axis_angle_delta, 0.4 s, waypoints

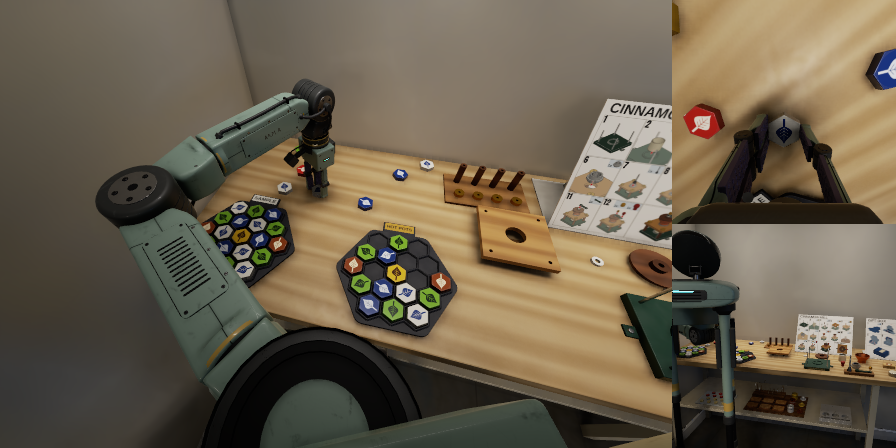R 770 -59 25, 0 1 -100, -90 -44 0, 39. Base. Head -10 52. Camera 230 -13 541, 61 -11 -79, -17 -98 0

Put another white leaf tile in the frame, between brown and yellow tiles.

position: -2.6 -0.8 3.5; rotation: -0.03 -0.02 1.00 3.0; gripper: 3.0
